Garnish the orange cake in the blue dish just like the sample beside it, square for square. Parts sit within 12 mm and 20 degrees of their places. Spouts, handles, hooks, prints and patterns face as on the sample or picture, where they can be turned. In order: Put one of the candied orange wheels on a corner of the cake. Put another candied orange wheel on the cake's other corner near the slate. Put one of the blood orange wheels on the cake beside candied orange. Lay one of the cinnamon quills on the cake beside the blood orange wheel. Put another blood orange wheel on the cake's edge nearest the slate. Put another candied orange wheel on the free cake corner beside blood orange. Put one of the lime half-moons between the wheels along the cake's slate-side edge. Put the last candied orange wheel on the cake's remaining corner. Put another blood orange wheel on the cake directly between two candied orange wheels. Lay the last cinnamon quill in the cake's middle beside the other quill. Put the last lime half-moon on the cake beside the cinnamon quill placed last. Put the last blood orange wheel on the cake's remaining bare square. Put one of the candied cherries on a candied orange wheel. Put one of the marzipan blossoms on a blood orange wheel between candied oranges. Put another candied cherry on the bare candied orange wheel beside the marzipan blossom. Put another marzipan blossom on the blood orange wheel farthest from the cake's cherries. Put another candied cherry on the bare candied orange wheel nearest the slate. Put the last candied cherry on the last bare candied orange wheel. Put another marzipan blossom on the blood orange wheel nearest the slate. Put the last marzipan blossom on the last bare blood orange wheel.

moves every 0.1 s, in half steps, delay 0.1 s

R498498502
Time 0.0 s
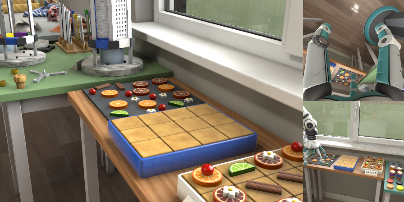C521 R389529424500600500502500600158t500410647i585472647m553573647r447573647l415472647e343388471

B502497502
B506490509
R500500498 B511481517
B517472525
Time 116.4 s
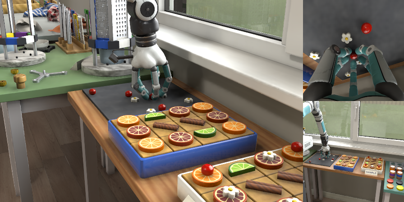C521 R495589515510599507581488557026t500479646i520493646m512517647r487518647l480493647e441440487

Rt500504500m497496500r503496500l505502500
Rt500504500i496502500m500499500r503496500l504502500
Rt500503499i497501499m497496498r502496498l504502498
R498496498t500503498i495502497m496494496r504495496l506502496
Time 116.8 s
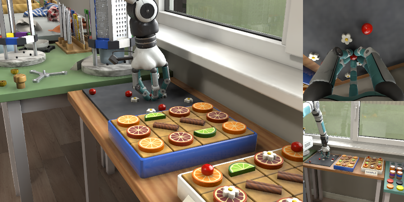C521 R495590515510599507581488557017t500484647i516495647m510514647r490514648l484495648e441441487

R498492498m495494496
R500484500t500503498r503496497
R500478498m496496497
R498472498
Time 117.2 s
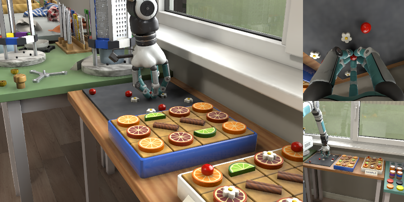C521 R495588516510599507581487557016t500484646i515495646m510513646r491513646l485495646e440439487

R498468498
R498478498
R498492498
hold
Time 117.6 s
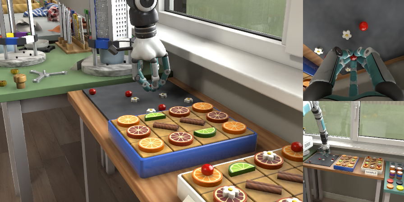C521 R495583516510599507581487557016t500484646i515495646m509513646r491513646l485495646e439435486

hold
R508494483
R521490466
R535484448
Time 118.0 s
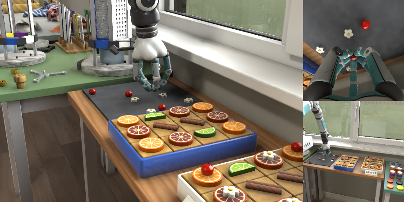C521 R497582513510599507581488557016t500484646i515495646m509513646r491513646l485495646e440435486

R547480432
R555476421500498500500
R555476417
R555478417
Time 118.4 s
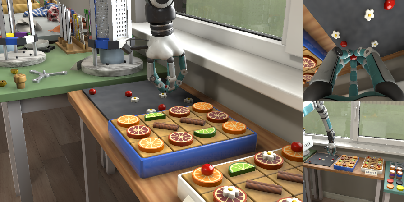C521 R507578498510599508581488558016t500484646i515495646m509513646r491513646l485495646e443434477

R555478421
R550482428
R543488435
R536494442
